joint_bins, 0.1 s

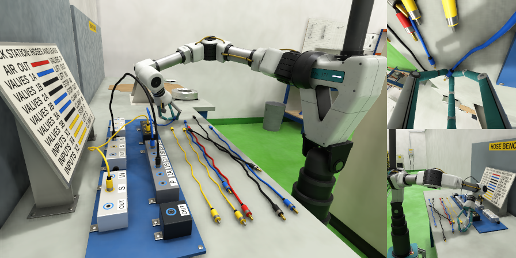R joints 115 56 -127 82 -96 108 -119, 460 -509 21, -44 -50 -75, 76 -65 -1, 7, tips 0 -16 199, 5 5 197, -6 4 197. Torso joints 274. Base. Camera 682 523 354, -29 -89 -35, -96 29 6

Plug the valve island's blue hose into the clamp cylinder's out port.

134 136 131 133 129 127 125 0 128 128 128 128 128 128 128 128 128 128 128 128 128
